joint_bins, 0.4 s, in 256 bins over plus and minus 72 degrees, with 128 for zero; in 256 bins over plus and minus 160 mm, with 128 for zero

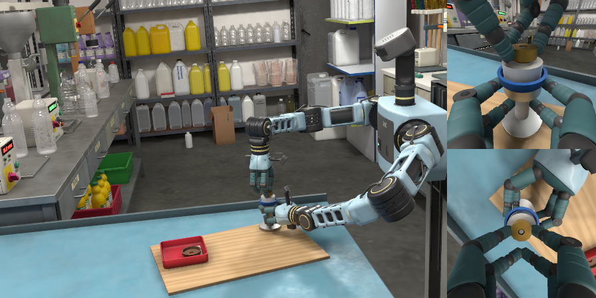R joints 89 -6 -77 50 -100 99 166, 537 52 142, 0 0 -100, 35 94 0, 22, tips 18 -19 130, 19 19 131, -19 5 126, -19 -5 126. L joints 67 58 -100 109 -109 -13 -93, 520 62 74, 55 -81 -19, -83 -56 0, 44, tips 18 31 130, 19 -29 131, -19 -15 131, -19 18 130. Torso joints 646. Base. Camera 582 1732 771, 4 -96 -27, -100 -2 -8

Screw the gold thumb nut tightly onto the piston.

130 123 126 122 130 126 74 78 128 108 134 127 157 139 128 152 139 128 103 139 128 128 128 128 128 128 128 66 128 128 128 128 128 128 128 128 128 128 128 128 128 128 128 128
